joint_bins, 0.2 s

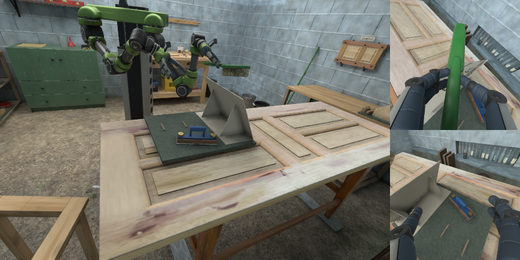R joints -50 63 66 53 -87 70, 503 470 1153, 32 75 -57, 92 -39 0, 124, tips 0 -71 146, 12 70 147, -12 70 146. L joints 78 35 140 52 -101 123, 298 676 1181, 37 74 -57, 93 -25 29, 15, tips 0 15 143, 12 -17 146, -12 -17 146. Torso joints 496. Base. Camera 1419 640 1373, -86 -4 -51, -11 99 10

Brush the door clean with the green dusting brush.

128 128 128 128 128 128 251 128 128 128 128 128 128 128 128 128 108 131 110 133 122 97 2 128 128 128 128 128 128 128 128 128 128 128 128 128
